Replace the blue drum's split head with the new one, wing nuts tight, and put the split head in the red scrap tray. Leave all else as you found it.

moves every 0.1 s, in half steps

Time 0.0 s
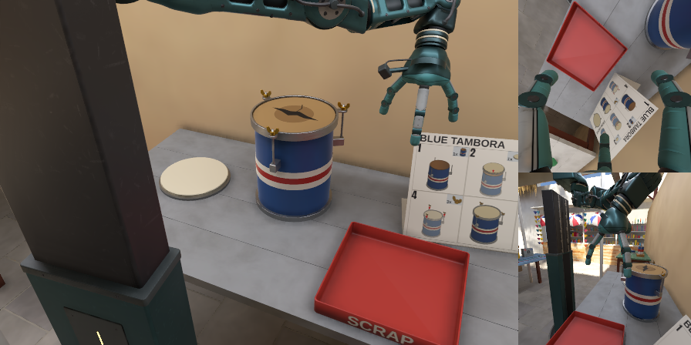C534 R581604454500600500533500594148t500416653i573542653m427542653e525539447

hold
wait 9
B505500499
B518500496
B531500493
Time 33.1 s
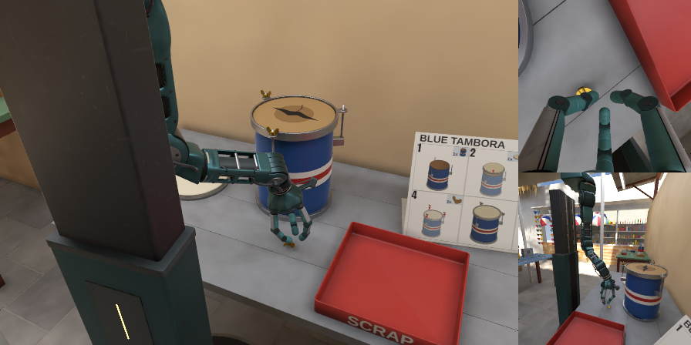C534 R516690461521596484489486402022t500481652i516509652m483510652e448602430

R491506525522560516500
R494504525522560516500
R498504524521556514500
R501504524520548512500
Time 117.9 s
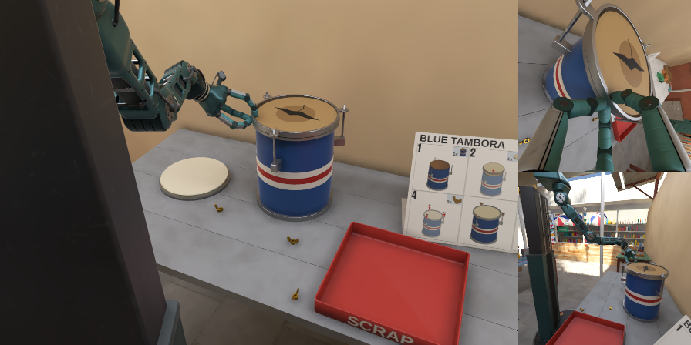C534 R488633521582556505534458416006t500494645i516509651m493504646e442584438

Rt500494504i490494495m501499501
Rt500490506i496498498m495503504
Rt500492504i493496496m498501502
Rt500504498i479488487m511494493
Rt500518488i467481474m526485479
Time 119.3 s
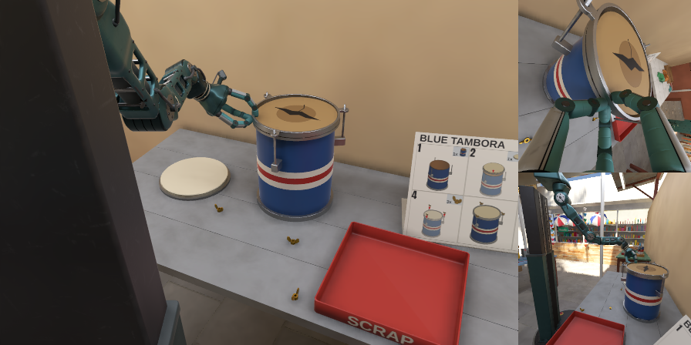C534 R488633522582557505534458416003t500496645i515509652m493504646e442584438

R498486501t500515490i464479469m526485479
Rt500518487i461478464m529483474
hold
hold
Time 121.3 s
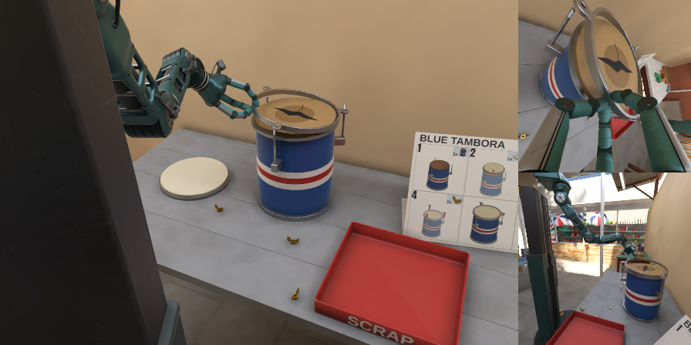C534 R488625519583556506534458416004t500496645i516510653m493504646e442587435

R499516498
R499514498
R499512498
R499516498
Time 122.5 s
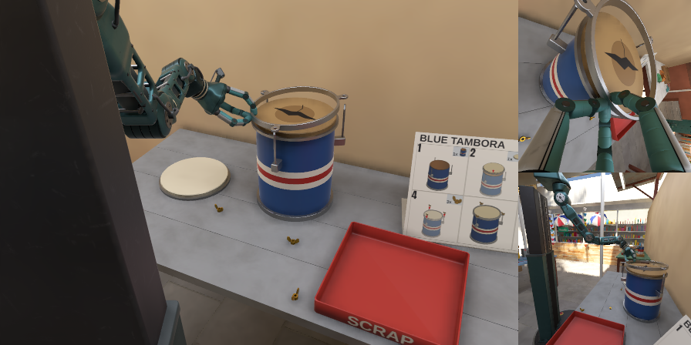C534 R487630519583555506534458416001t500496645i513508651m493504646e441587435

R496484501
R498478501
R500472500
R500470500t500517488
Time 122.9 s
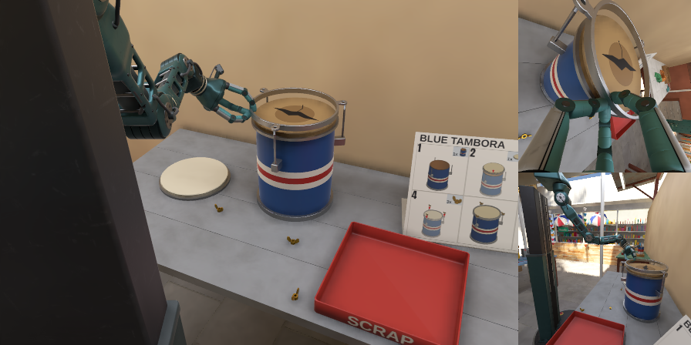C534 R487626519583556506534458416002t500496645i514508652m493504646e441587435

R500480500
R500490500i462478463
hold
hold
hold
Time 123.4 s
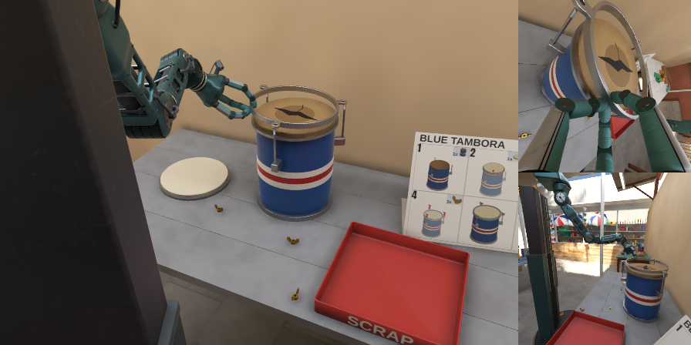C534 R487624519583556506534458416002t500496645i515508652m493504646e441587435

hold
R497494499
R497494497
hold
R499496498500500494500
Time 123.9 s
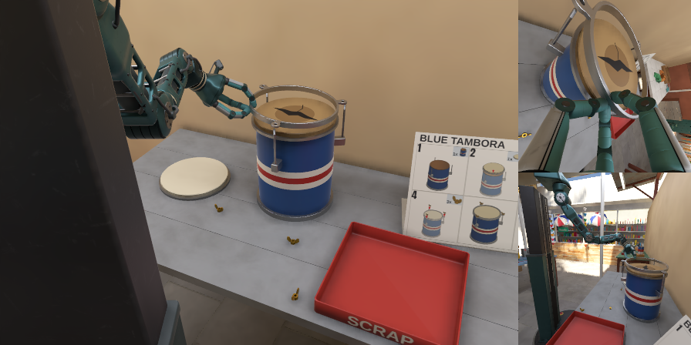C534 R487624519583556506534458416002t500496644i515508653m493504646e441587435

hold
hold
hold
hold
hold
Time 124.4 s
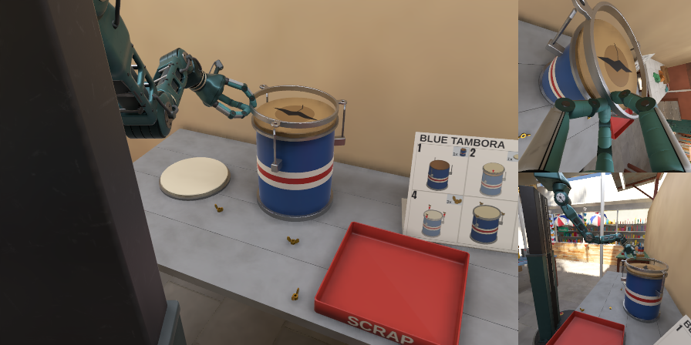C534 R487624519583556506534458416002t500496644i515508653m493504646e441587435

R491486497501500502500
R482474498501500510500
R476456498499500517500
R473440496499500522500
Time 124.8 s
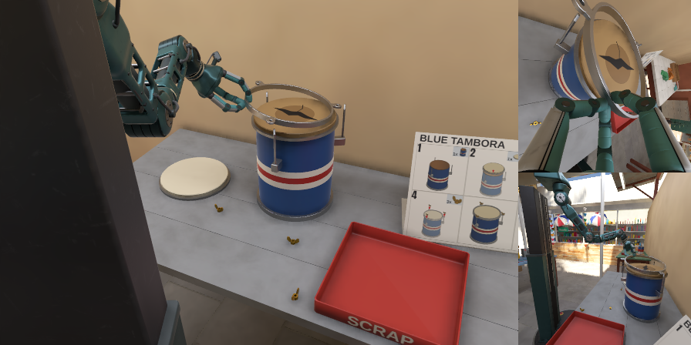C534 R483618519576565506539462416003t500496644i515509653m493504646e441586436

R476424498498500526500
R480418498497502528500
R485414499498502530500
R491416499498502532500
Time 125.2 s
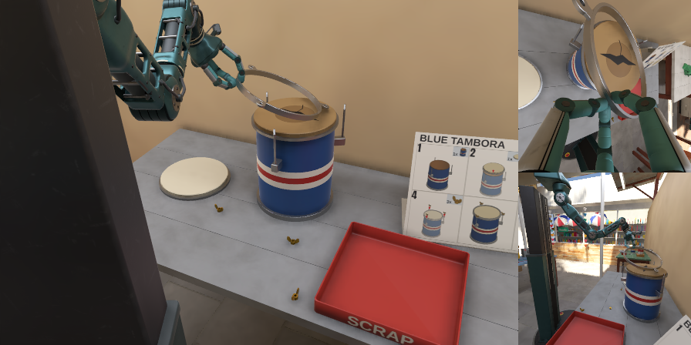C534 R479604519561579504546469417002t500496644i515509653m493504646e445581442

R497418499498500532500
R504420499498500530500
R508422499498500530500
R515424499498502532500
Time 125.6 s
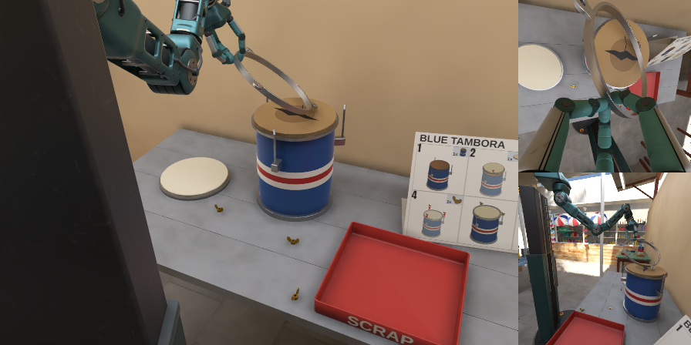C534 R478588519538592503553481417002t500496645i515508653m493504646e453570451

R519426500498502532500
R525430500498500532500
R530436501498500530500
R534440501498500530500
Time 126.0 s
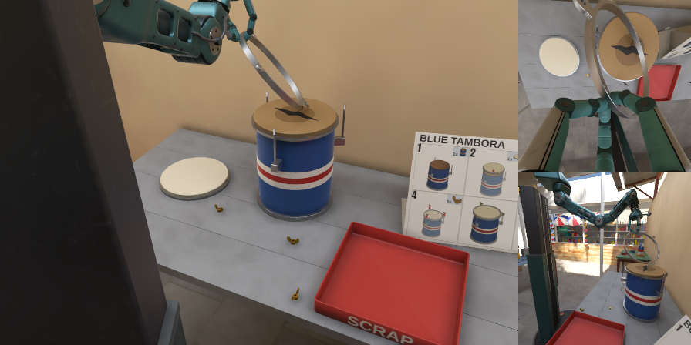C534 R484573519510599500556495417002t500496645i514508653m493504646e466557456

R537448502498500532500
R539454502498500532500
R542458500498500532500
R542458500499500530500
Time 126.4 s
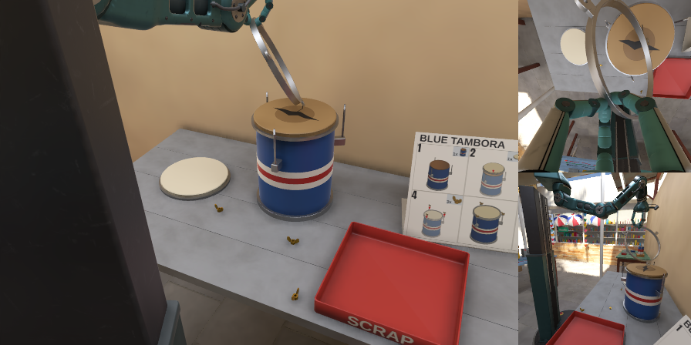C534 R490565520487599498556506417001t500496645i514508652m493504646e479542457

R534450501499500523500
R521440499500500513500
R508444499501500504500i463479464
R500458500
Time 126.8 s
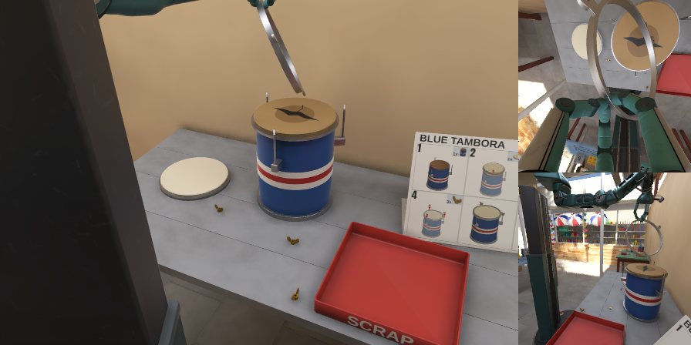C534 R495553520474596498554513417001t500496645i513507652m493504646e486527456

R497476499
R497488499500500500500
hold
hold
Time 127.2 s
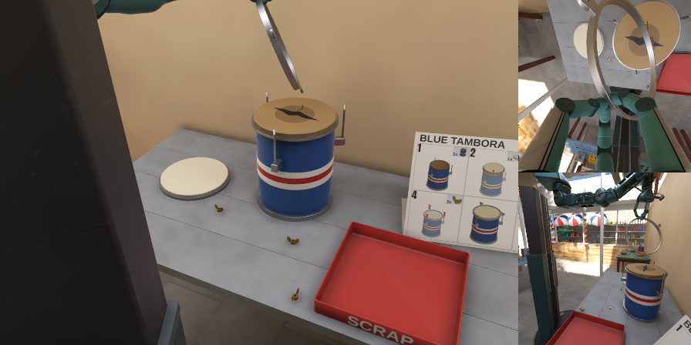C534 R495551520473596498554513417001t500496645i513508652m493504646e486524456

hold
hold
hold
R497498499
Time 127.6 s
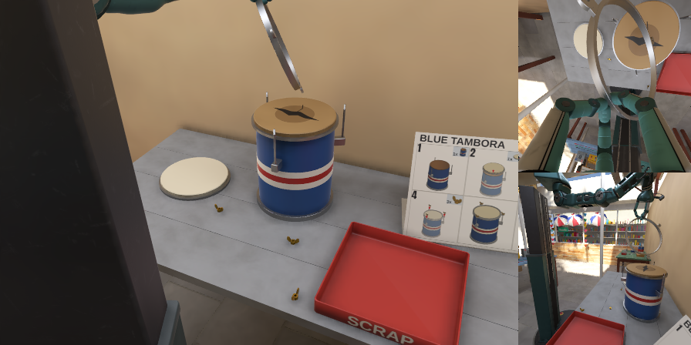C534 R495551520473596498554513417001t500496645i513507652m493504646e486524456

hold
R499496498
hold
hold
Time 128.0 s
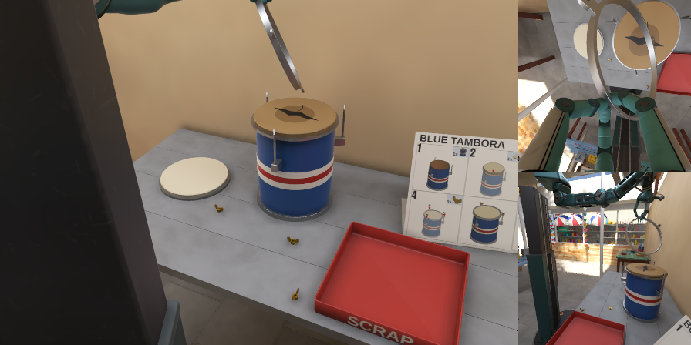C534 R495551520473596498554513417001t500496645i513507652m494504646e486525456

hold
hold
hold
B496500500
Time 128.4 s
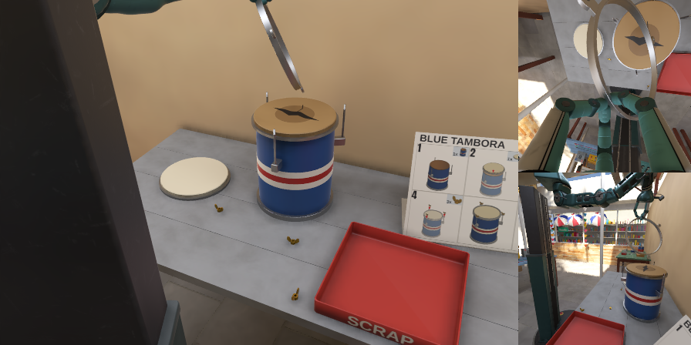C534 R495551520473596498554513417001t500496645i513507652m493504646e486525456

B484500500
B468500501
B455500503
B449500504
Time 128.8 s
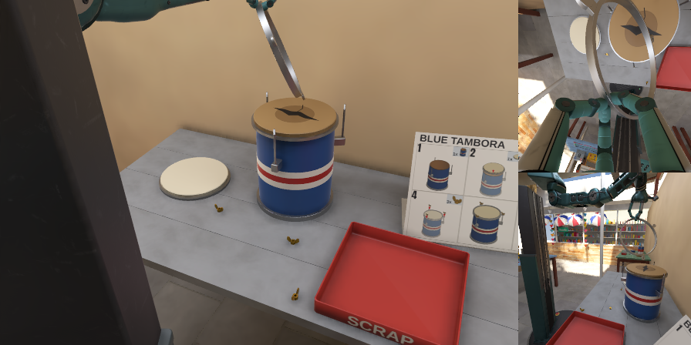C534 R495552507473596497554513417001t500496645i513507652m493504646e486524444

B449500504
B457500503
B471500502
B488500503
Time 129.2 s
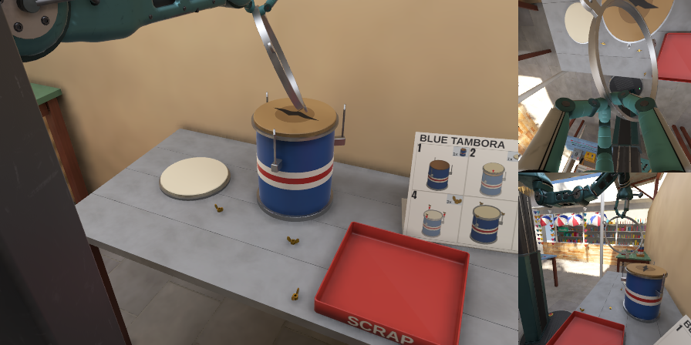C534 R493550487473596498555514417001t500496645i513507652m493504646e485525426

B500500510
B507500523
R496498508 B510500538
R493494498 B512500552
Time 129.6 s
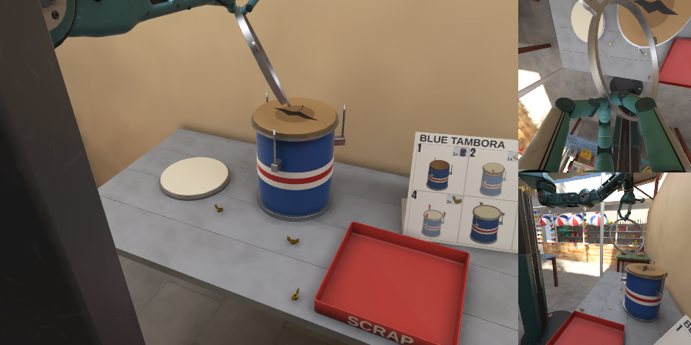C534 R480552498473596495562513422001t500496645i513507652m494504646e479524431

R492492494 B513500562
R493494495 B513500567
B513500567
B513500562
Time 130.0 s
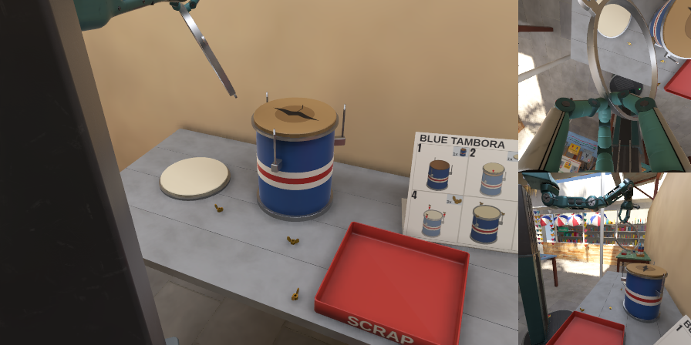C534 R446551508475596490576513436001t500496645i513507652m493504646e459525443

B511500551
B508500536
R506492494 B504500519
hold
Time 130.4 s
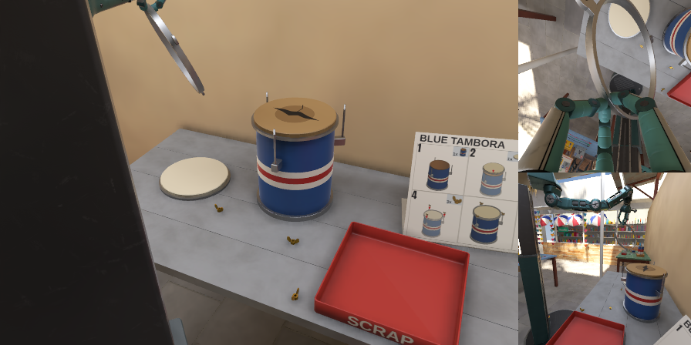C534 R429552511476596487582513444001t500496645i513507652m493504646e446525449

R510494495
hold
hold
hold
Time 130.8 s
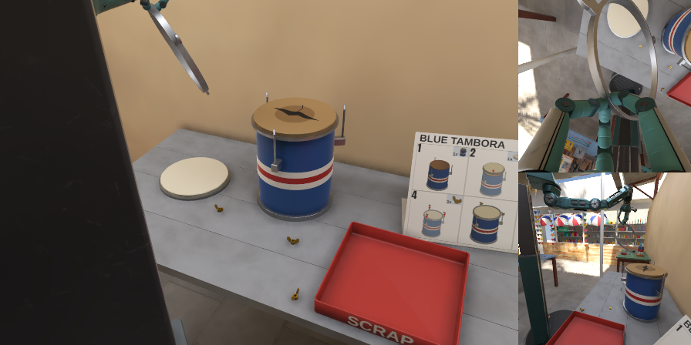C534 R431551511476596488581513443001t500496645i513507652m493504646e447524448

hold
hold
R500494496
hold
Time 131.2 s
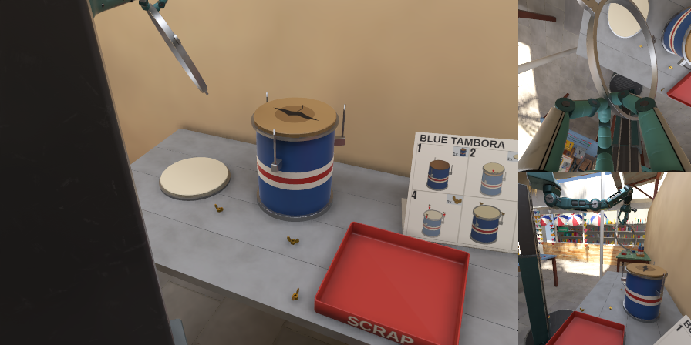C534 R431551511476596488581513443001t500496645i513507652m493504646e446525448

hold
R506508496500500498500
R514524493498500500500
R527546485496500502500
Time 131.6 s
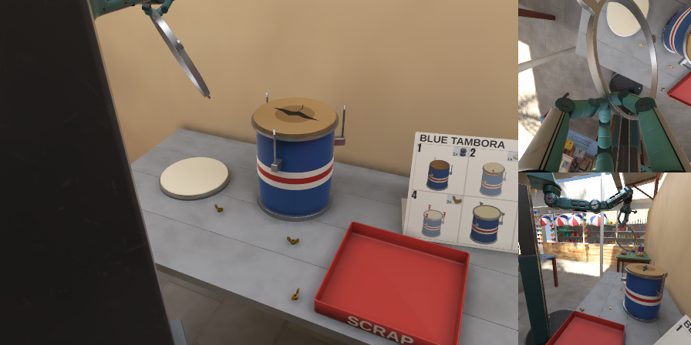C534 R432554510475596487581513443001t500496645i513507652m493504646e447526448

R537564478494498504500
R542578470496496504500
R540580466498496504500
R536580464498498504500
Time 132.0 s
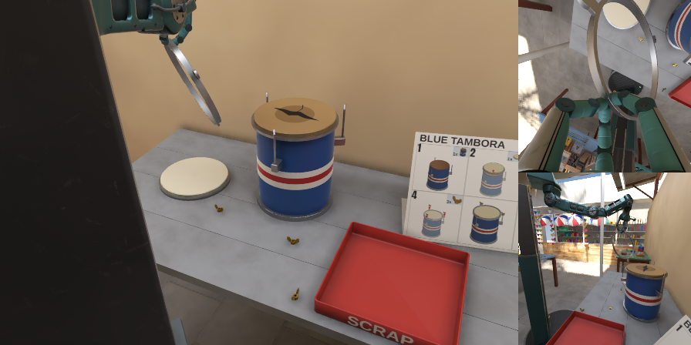C534 R441573503472594482582514444001t500496645i513507652m493504646e452539444

R536576462500498502500
R540574460502498500500
R546572458502498500500
R548568459502500500500
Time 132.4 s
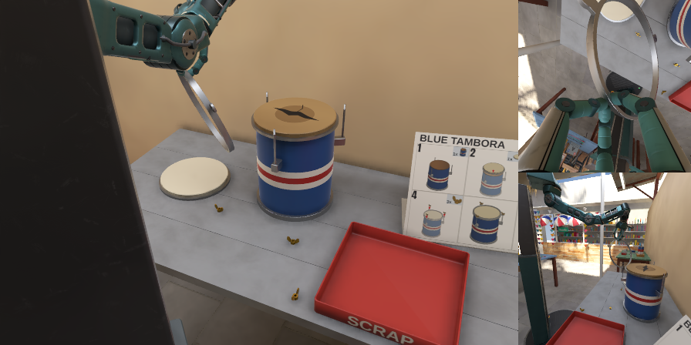C534 R450589495470594482582516445001t500496645i513507651m494504646e457553437

R550566459504500498500
R552566457504502496500
R554564457
R555562455502502496500
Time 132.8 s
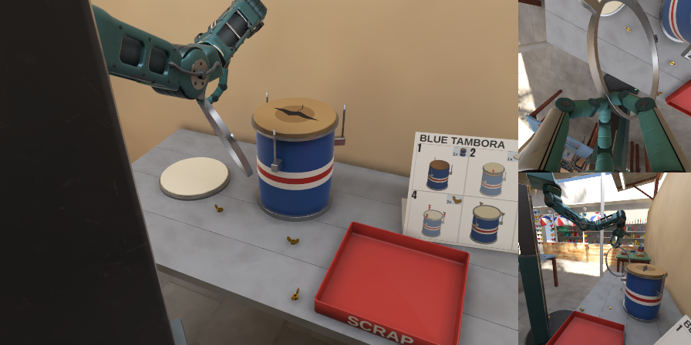C534 R462604486470594484582516445001t500496645i513507651m494504646e462563429

R555560453504504494500
R555560451504504494500
R555558451502504494500
R551554453502504494500
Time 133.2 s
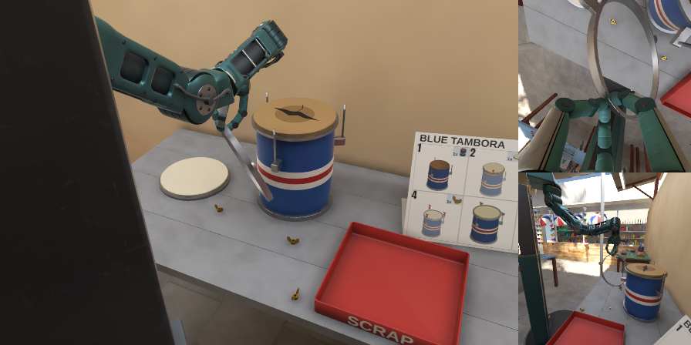C534 R473618476473595487580515442001t500496645i513507651m493504646e465571420

R544546456502504494500
R534534466502502494500
R526524473502502494500
R515514483
